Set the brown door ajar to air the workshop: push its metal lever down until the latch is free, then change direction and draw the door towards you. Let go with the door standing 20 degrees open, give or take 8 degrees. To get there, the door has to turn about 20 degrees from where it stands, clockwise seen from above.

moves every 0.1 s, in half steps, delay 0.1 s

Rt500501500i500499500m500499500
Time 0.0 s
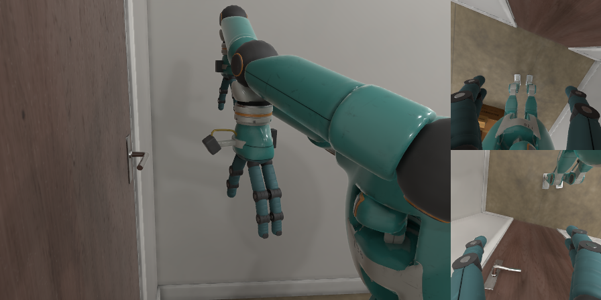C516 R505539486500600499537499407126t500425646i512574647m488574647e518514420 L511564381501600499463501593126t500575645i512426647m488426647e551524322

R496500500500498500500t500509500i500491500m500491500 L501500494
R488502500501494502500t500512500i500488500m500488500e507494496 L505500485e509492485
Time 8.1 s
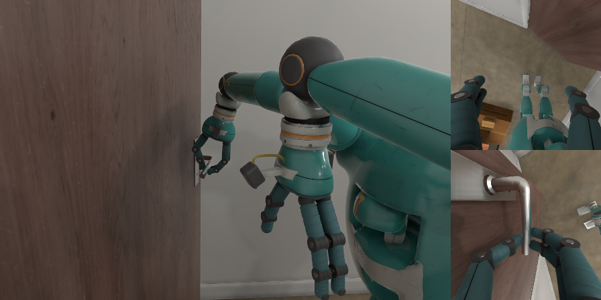C516 R492577472472596504594528481009t500487644i512514646m488512646e538518401 L524563348501600499463501593126t500575645i512426647m488426647e572524296

R539492490487508501500
R526496493
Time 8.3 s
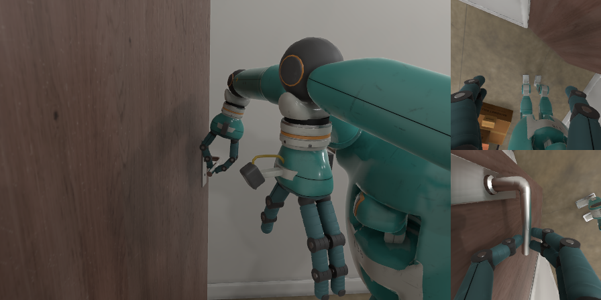C516 R497575471471596500593528477009t500487644i512515646m488512646e540515401 L524563348501600499463501593126t500575645i512426647m488426647e572524296

R518498496496504500500
hold
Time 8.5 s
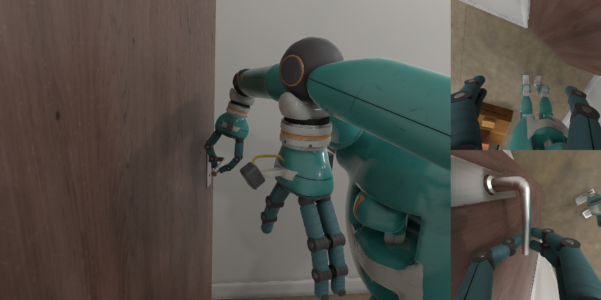C516 R499575470471596499593528475008t500487644i512515646m488512646e541515401 L524564348501600499463501593126t500575645i512426647m488426647e572524296

R503498501500500500500
hold
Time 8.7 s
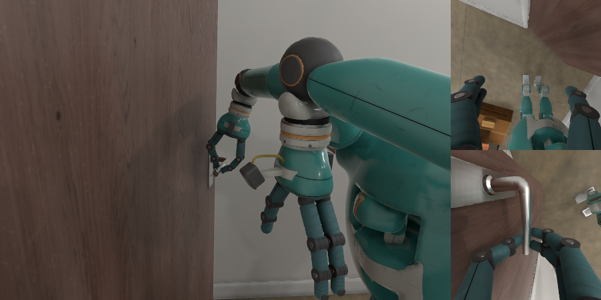C516 R499575470471596499593528475008t500487644i512515646m488512646e541515401 L524563348501600499463501593126t500575645i512426647m488426647e572524296

hold
Rt500513494i500489496m500490496
R501496502t500499500i500499500m500499500
R501494502t500498500i500501500m500501500
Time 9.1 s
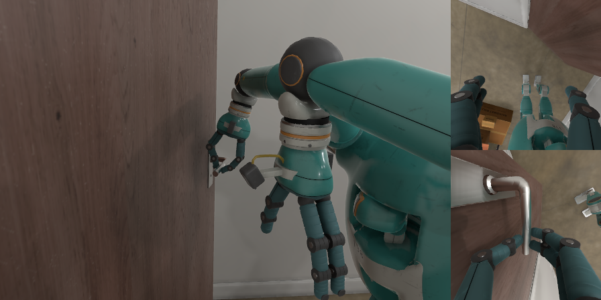C516 R499575470471596499593528475009t500487644i512515646m488512646e541515400 L524563348501600499463501593126t500575645i512426647m488426647e572524296

R503492501t500498500i500503500m500503500
R504486500t500497500i500503500m500504500
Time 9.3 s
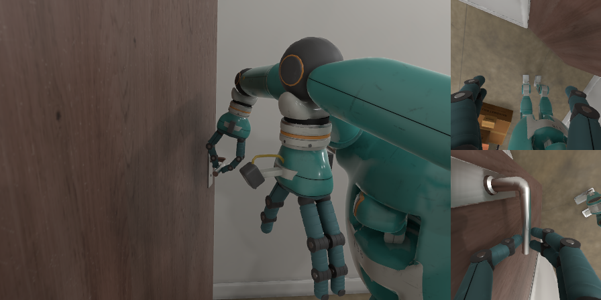C516 R499575470471596499593528475012t500485644i512516647m488513646e542514401 L524563348501600499463501593126t500575645i512426647m488426647e572524296

R507480500t500492500i500508500m500509500
R512466500t500483501i500515500m500517501
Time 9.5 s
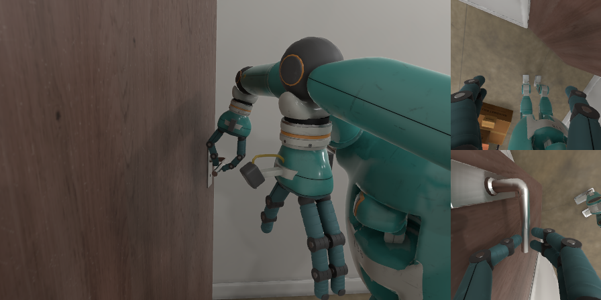C516 R500573470471596499593528475016t500484645i512518647m488515646e543513401 L524563348501600499463501593126t500575645i512426647m488426647e572524296

R519454500t500481501i500517500m500519501
R529442498e522486498
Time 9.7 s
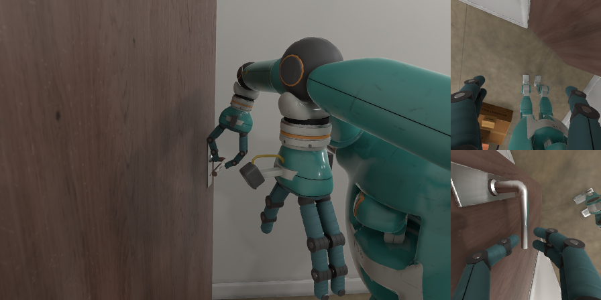C516 R501569470471596499593528475034t500474645i512526647m488524647e545511401 L524563348501600499463501593126t500575645i512426647m488426647e572524296

R536436497t500492500m500508500e515500493
R537440496e509506492
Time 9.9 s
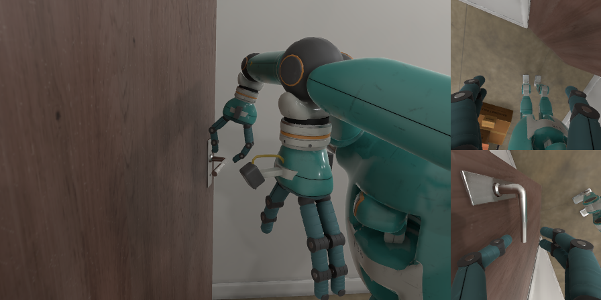C516 R506560470471596499593528475053t500464645i512535647m488534647e547511400 L524564348501600499463501593126t500575645i512426647m488426647e572524296

R536448494e507506493
R530462496e504504495
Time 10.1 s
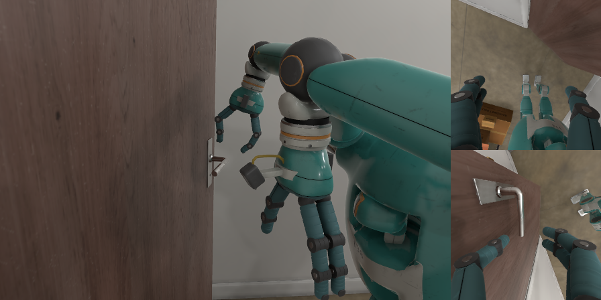C516 R509554469471596499593528475055t500463645i512536647m488535647e548511399 L524563348501600499463501593126t500575645i512426647m488426647e572524296

R520476497e499504498
R509490499
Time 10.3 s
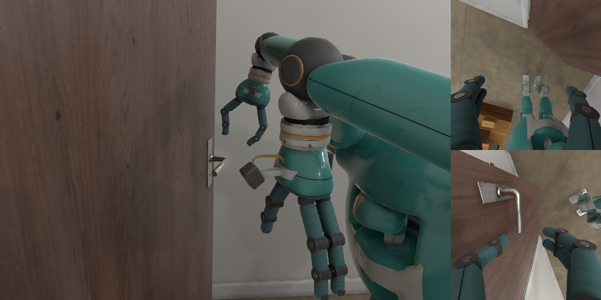C516 R512552469471596499593528475055t500463645i512536647m488535647e548512399 L524563348501600499463501593126t500575645i512426647m488426647e572524296

hold
R500500500
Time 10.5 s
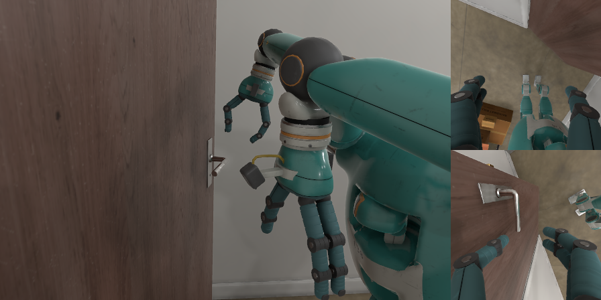C516 R512551469471596499593528475055t500463645i512536647m488535647e548512399 L524564348501600499463501593126t500575645i512426647m488426647e572524296

R500500500
hold
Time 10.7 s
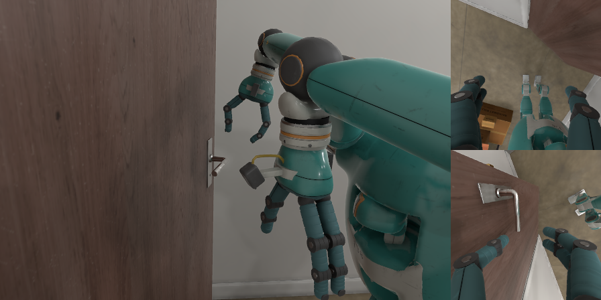C516 R512551469471596499593528475055t500463645i512536647m488535647e548512399 L524563348501600499463501593126t500575645i512426647m488426647e572524296

hold
hold
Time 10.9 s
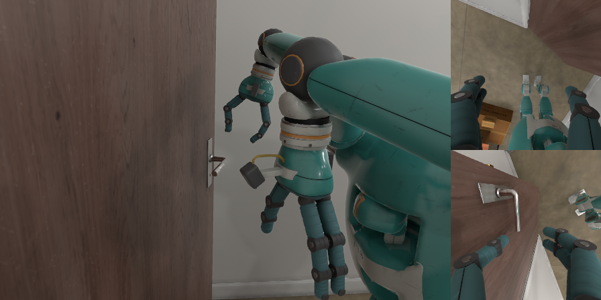C516 R512551469471596499593528475055t500463645i512536647m488535647e548512399 L524563348501600499463501593126t500575645i512426647m488426647e572524296

hold
hold
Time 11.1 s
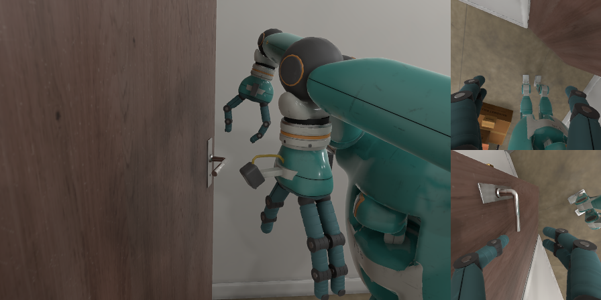C516 R512551469471596499593528475055t500463645i512536647m488535647e548512399 L524563348501600499463501593126t500575645i512426647m488426647e572524296

hold
hold
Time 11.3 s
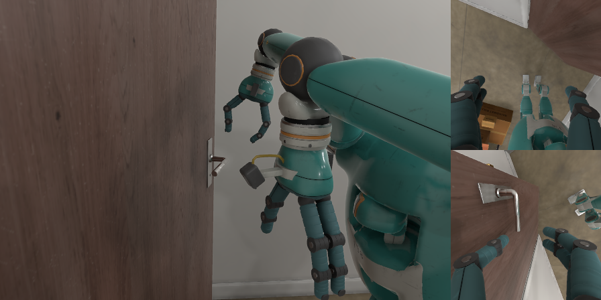C516 R512551469471596499593528475055t500463645i512536647m488535647e548512399 L524563348501600499463501593126t500575645i512426647m488426647e572524296

done
